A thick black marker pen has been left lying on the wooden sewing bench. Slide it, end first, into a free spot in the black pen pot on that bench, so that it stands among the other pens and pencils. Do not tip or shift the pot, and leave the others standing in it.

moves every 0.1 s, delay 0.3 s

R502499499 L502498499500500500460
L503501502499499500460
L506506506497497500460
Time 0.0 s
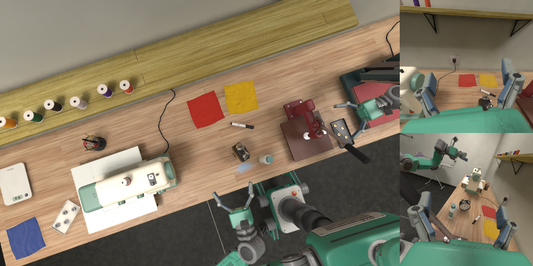C584 R639721280410507456456495590116e745687247 L528708221471507595592474530116e509753109

L511514513495494499460e496466507
L517522521492491499461
L523530528489488499500
R502499500 L525533531488486498500
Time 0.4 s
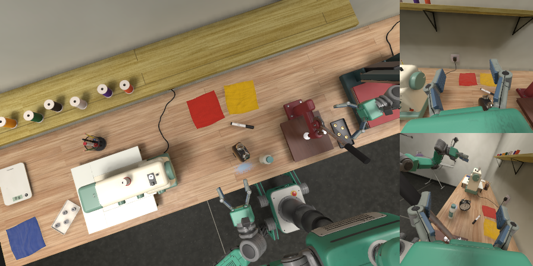C584 R639721280410507456456495590116e745687247 L529711223468510594591474533073e509750110

L525535532488486497500e507430561
L524534531488487497500e515438567
L524534530488487496500e523444570
L524534531488487495500
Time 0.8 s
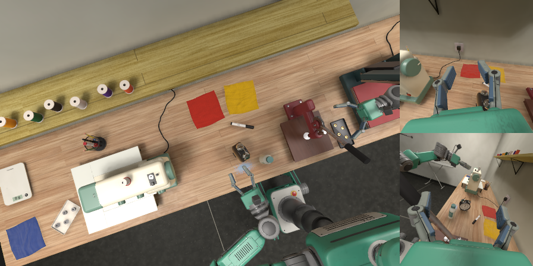C584 R639721280410507456456495590116e745687247 L537724234453524585583479552048e507724122

L525535531488487494500
L525534531489487494500
L525533530490488493500
L525534530490488493500
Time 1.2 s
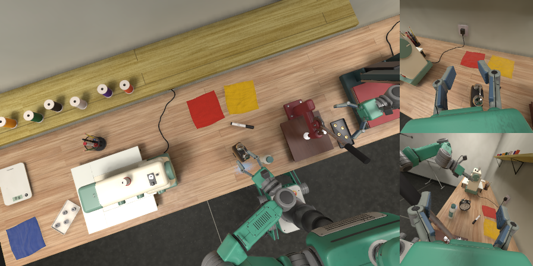C584 R639721280410507456456495590116e745687247 L547739248440541569570485570048e516701151

R501498498 L524534530491488492500
L524534530491488492500
L524535530492488491500
L524536529492489490500
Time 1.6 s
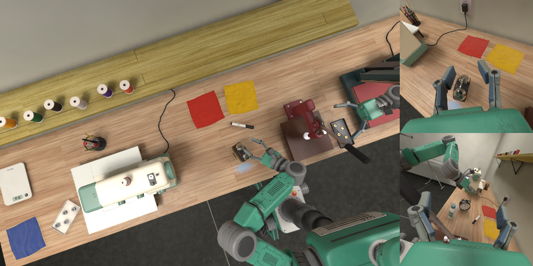C584 R639721280410507456456495590116e745687247 L557754261434556550554490583048e530696178

L522538528493489490500
L520539526494489490500
L519539523495489490500
L517538522495490490500
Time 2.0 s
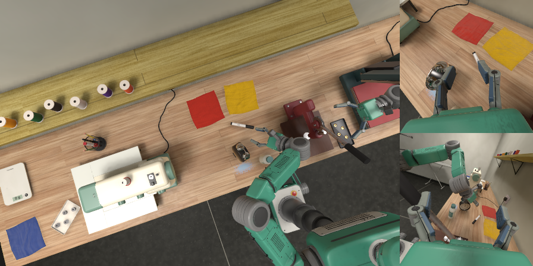C584 R640721280410507456456495590116e745686247 L566770274435570530538495593048e544703198

L514531518496492491500
L509521512498495494500
L504510505500497497500
hold
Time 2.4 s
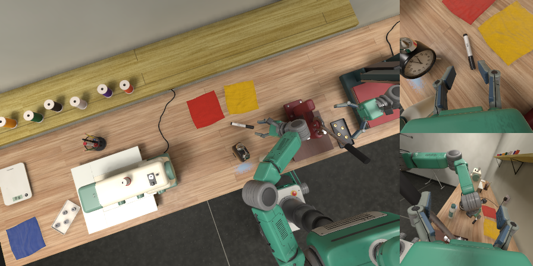C584 R640721280410507456456495590116e745686247 L574787284442580513522500598048e555716211

L500499499
hold
hold
hold
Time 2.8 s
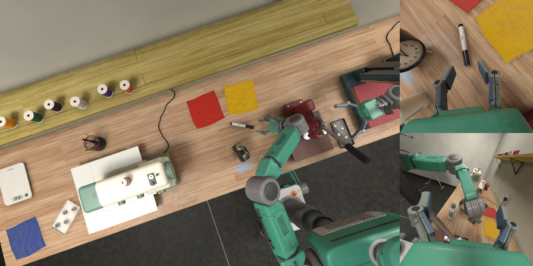C584 R640721280410507456456495590116e745686247 L576791287445583510518500598048e559721214

L499498498
L499497497
L499497497
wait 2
L498503499500500500493
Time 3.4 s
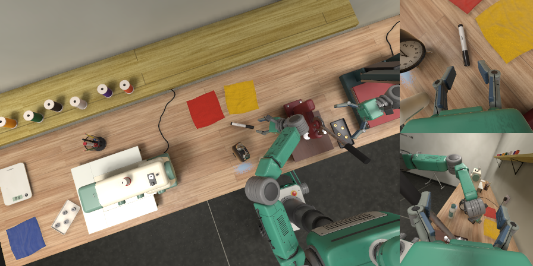C584 R640721280410507456456495590116e745686247 L576791287445583510518500598048e559721214

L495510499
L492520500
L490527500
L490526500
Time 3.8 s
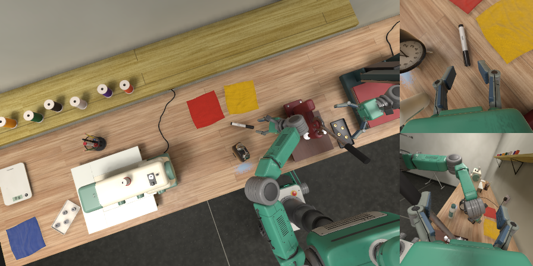C584 R640721280410507456456495590116e745686247 L576792287445583510518500598048e558721214

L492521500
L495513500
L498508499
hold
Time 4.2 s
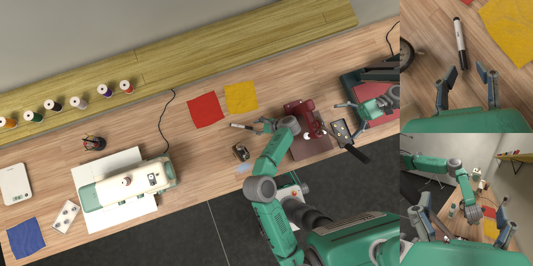C584 R640721280410507456456495590116e745686247 L572803287445583510518500598041e558727215

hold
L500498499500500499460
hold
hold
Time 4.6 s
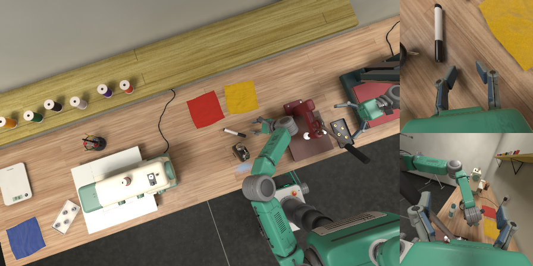C584 R640721280410507456456495590116e745686247 L571806287445583510518500598041e557729215

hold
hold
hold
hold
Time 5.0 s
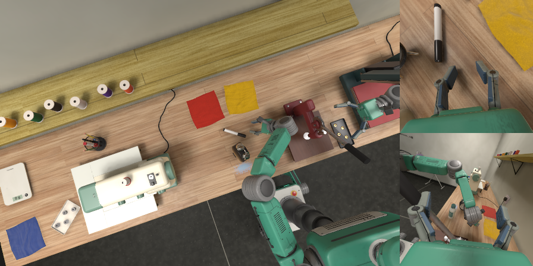C584 R640721280410507456456495590116e745686247 L571806287445583510518500598041e557729215

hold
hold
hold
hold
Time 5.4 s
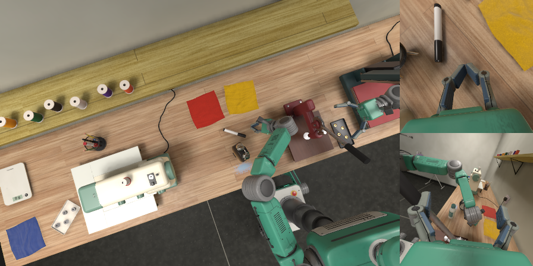C584 R640721280410507456456495590116e745686247 L571806287445583510518500598000e557729215

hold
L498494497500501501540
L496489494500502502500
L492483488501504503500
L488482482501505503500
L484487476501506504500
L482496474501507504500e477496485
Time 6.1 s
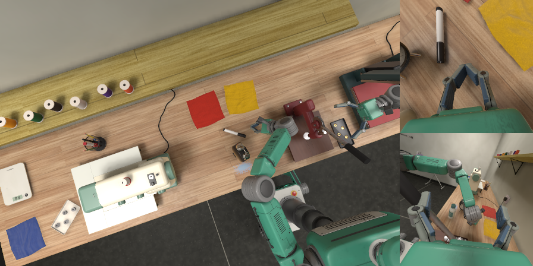C584 R640721280410507456456495590116e745686247 L570804287444582511519500598000e556728215

L484503479501505504500
L487507486500503503500
L491510493
L494512498
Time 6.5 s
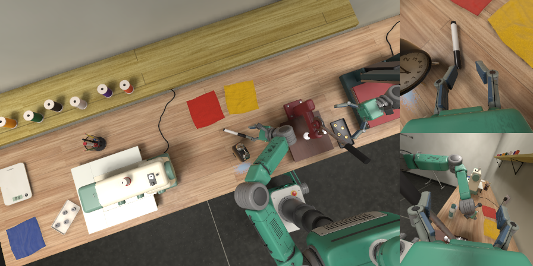C584 R640721280410507456456495590116e745686247 L564800278441579517528500596040e547722208

L497510500
L499506500
hold
L500499499
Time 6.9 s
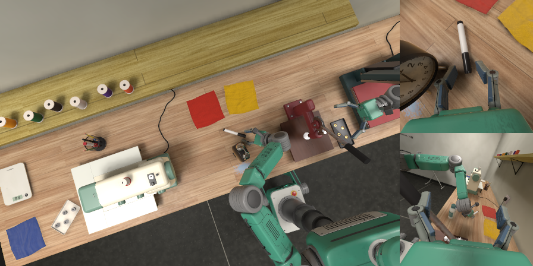C584 R640721280410507456456495590116e745686247 L560804275440577519531500595040e544724206

L500498499500500500460
hold
hold
hold
hold
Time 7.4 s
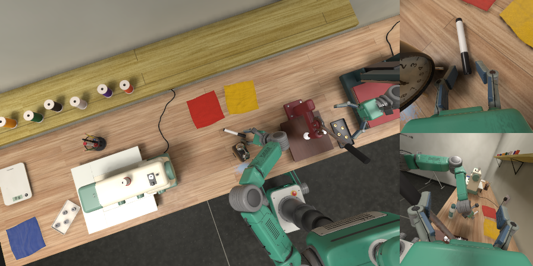C584 R640721280410507456456495590116e745686247 L559806275440578519530501595040e544725206

hold
hold
hold
hold
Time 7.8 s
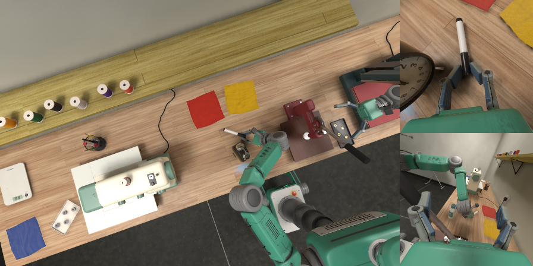C584 R640721280410507456456495590116e745686247 L559806275440578519530501595017e544725206

hold
L501499499
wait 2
R499492497 L501493499501500499500
R497486495 L501486500503501499500
R496480492 L500474503506501497500
R495478491 L500465506509501495500
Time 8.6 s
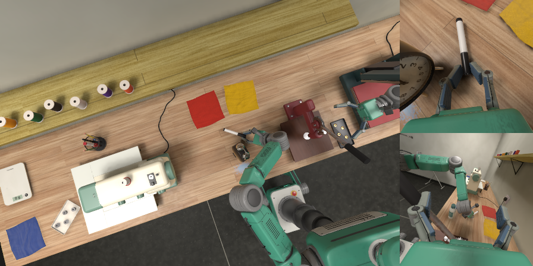C584 R640721280410507456456495590116e745686247 L560806275440577519530501595017e544725207

R495476491 L499457512513501492500
R494474491 L498455517515502491500
R494473490 L497452522515502489500
R494472490 L498451524514502488500
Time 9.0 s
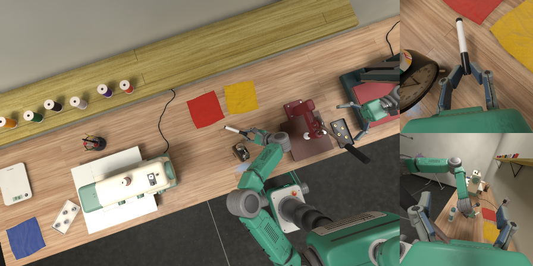C584 R638713278410507456456495590116e745683244 L560795277444578527532489594017e541720203

R494472490 L498449526513502486500
R494471490 L498448527512502485500
R494471490 L497448527511502485500
R494471490 L498449526509502484500
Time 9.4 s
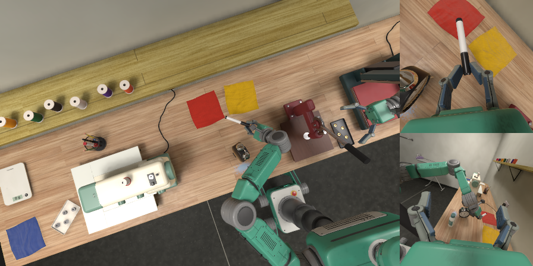C584 R635702274410507456456495590116e744679240 L559776287458579545530465589017e535714195

R495473490 L498449526508502483500
R496474491 L499448526506501483500
R496476492 L499449526504501483500
R496477492 L500453524503502484500
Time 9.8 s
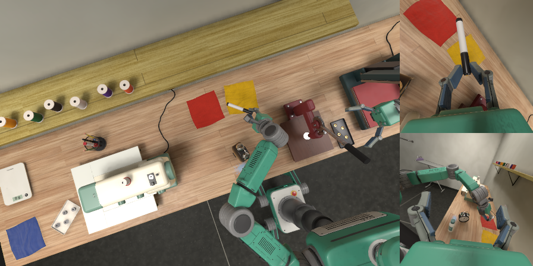C584 R632691270410508456456495590116e742674236 L557755299478580557522448582017e532711191

R497480493 L500465517503502488500
R498483494 L500478510502501492500
R500489496 L501489504501500496500
hold
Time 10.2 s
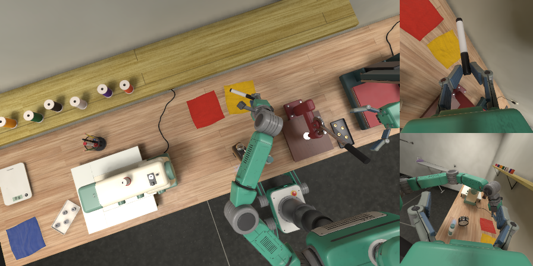C584 R630682268410508456456495590116e741671233 L556735309499579561510440579017e536709195

hold
hold
hold
hold
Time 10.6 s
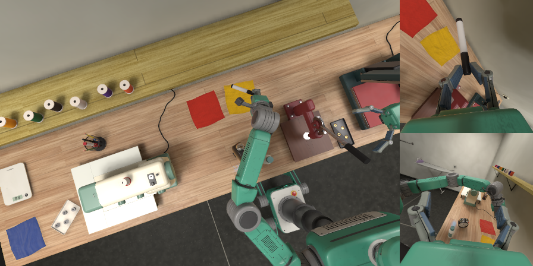C584 R629678267410507456456495590116e740670231 L556731311503579562507438578017e539709197

R502498498
R503497497 L502498499
hold
hold
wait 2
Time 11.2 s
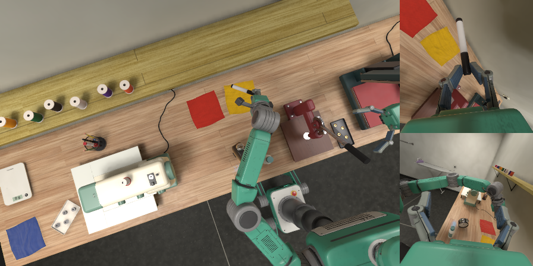C584 R629678266410507456456495590116e740670231 L556732311503579562507438578017e539709197

B500502500
R502499499 B500507500
L501498498 B500514500
B500521500
B500528500
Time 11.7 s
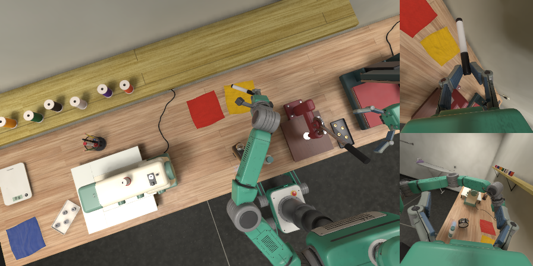C584 R629678266410507456456495590116e740670231 L556731311503579562507438578017e539709197

B501533500
B501539500
B501544500
B500549500
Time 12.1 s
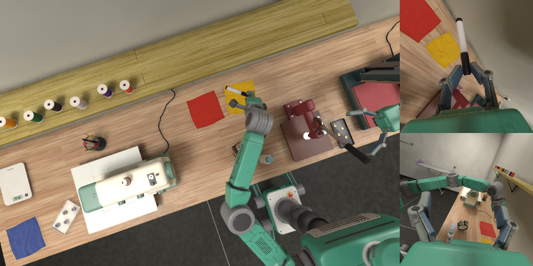C584 R621678264410507456456495590116e732670229 L548731309503579561507439579017e531709194

B501553500
B501558500
B501563499
B501566500
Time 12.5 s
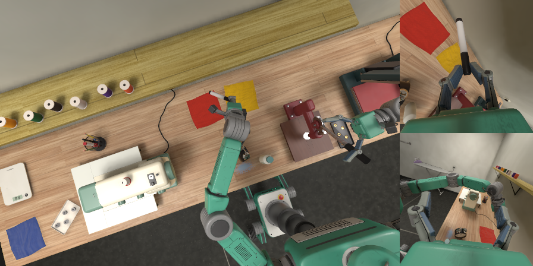C584 R602678259410507456456495590116e715670224 L529731304503579561507438579017e513709189

B501569500
B501572500
B501574500
B501575500
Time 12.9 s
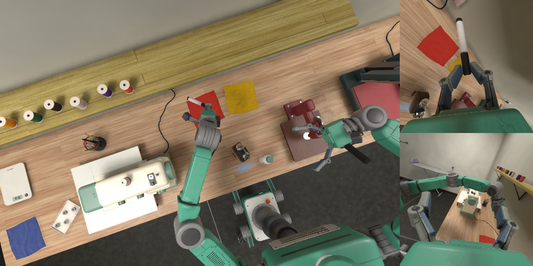C584 R577678252410507456456495590116e690670217 L504731297503579562507438579017e489709182

B501576500
B501576500
B501576500
B501576500
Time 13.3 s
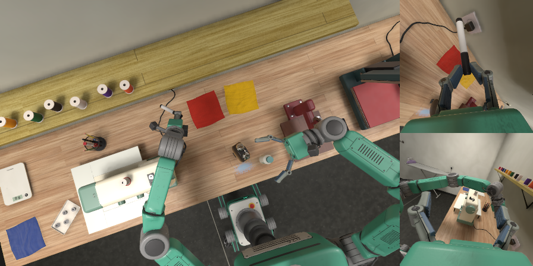C584 R547678243410507456456495590116e661670209 L474731288503579562507438578017e459709174

B501575500
B501573500
B501571500
B501568500
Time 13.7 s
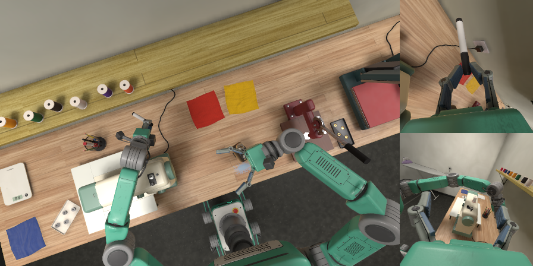C584 R516678234410507456456495590116e631670200 L443731280503579562507438578017e429709166

B500564500
B500560500
B501556500
B501552500
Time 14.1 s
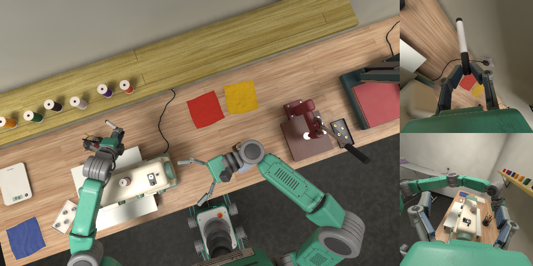C584 R487678226410508456456495590116e602670192 L414731271503579562507438578017e400709158

B501546500
B500541500
B500536500
B500530500
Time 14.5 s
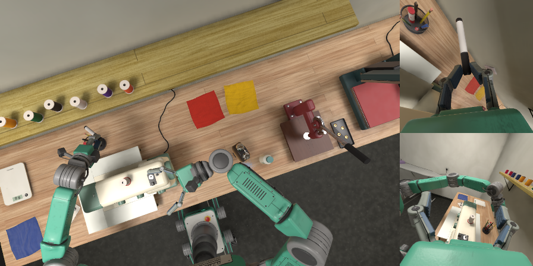C584 R465678220410508456456495590116e579670185 L392732265503579562507438578017e377709151

B501523500
B501517500
B500511500
hold
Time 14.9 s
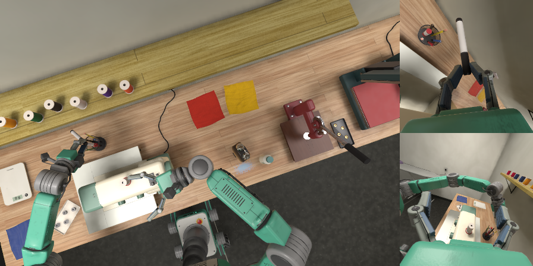C584 R451678216410508456456495590116e565670181 L379731261503579562507438578017e363709147

hold
hold
hold
hold
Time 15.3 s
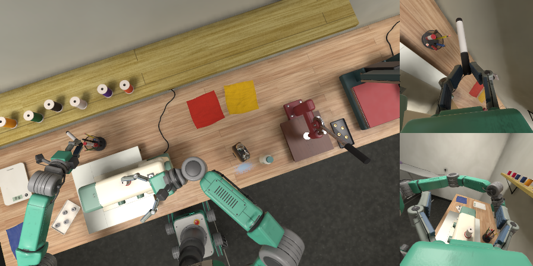C584 R448678215410508456456495590116e560670180 L375732260503579562507438578017e358709146

hold
hold
hold
hold
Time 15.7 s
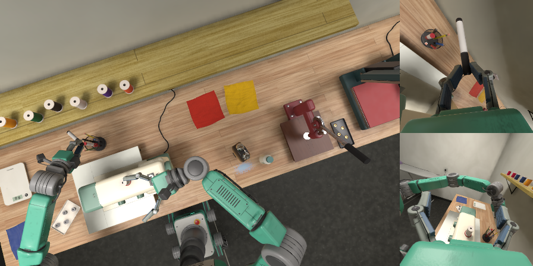C584 R449678216410507456456495590116e560670180 L376731261503579562507438578017e358709146

hold
L501498499501499498500
L500499498501497495500
L498499498502495490500
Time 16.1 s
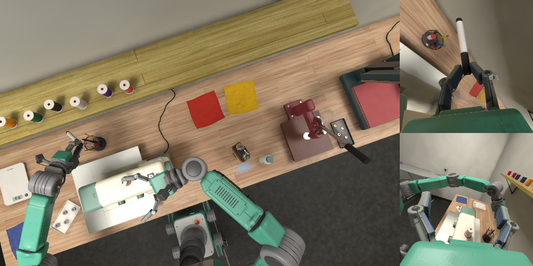C584 R448678215410507456456495590116e559670180 L375731260503579562507438578017e357709146

L497499498503493486500
L495499497503492484500
L496500497503492483500
L496500498502492482500
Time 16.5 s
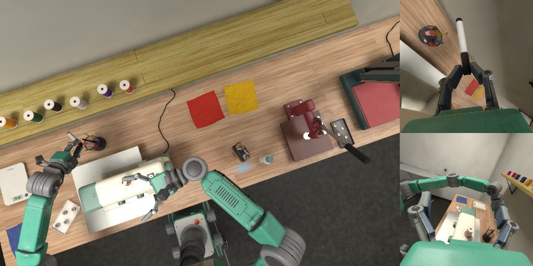C584 R448678215410507456456495590116e559670180 L375732260508577563496437577017e356710145

L497500498502492482500
L496499498501492481500
L497500497500493481500
L496499498499494481500
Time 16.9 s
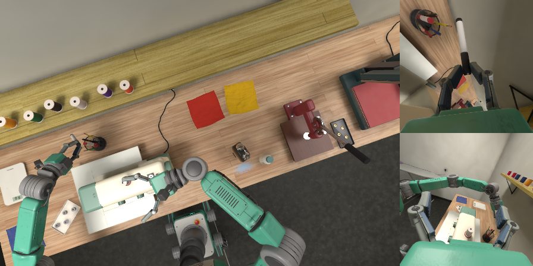C584 R448678215410507456456495590116e559670180 L372732260519571568471438573017e351714142

L497500498498494482500
L497499498497495482500
L498500497497495482500
L497500497496495481500
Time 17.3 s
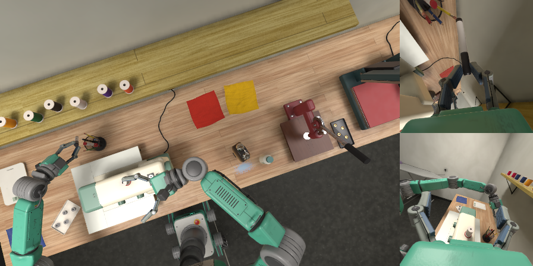C584 R448678215410507456456495590116e559670180 L370733259531565569449450570017e347719139

L497501498496496482500
L497506498496497486500
L498513498497498490500
L499514498499499494500
